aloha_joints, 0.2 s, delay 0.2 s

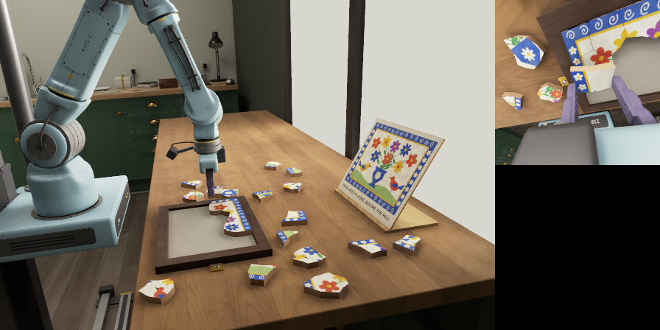R joints 9 27 0 133 -6 23 -9, 424 -55 72, 0 0 -100, -9 -100 0, 46. Torso joints 500. Base. Camera 358 -933 397, 18 94 -30, 98 -20 -5
[0.155, 0.476, 0.007, 2.314, -0.112, 0.405, -0.153, 0.64, 0.500, 0.000, 0.000, 0.000]

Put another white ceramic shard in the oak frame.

[0.156, 0.395, 0.009, 2.294, -0.142, 0.523, -0.185, 0.50, 0.468, 0.000, 0.000, 0.000]
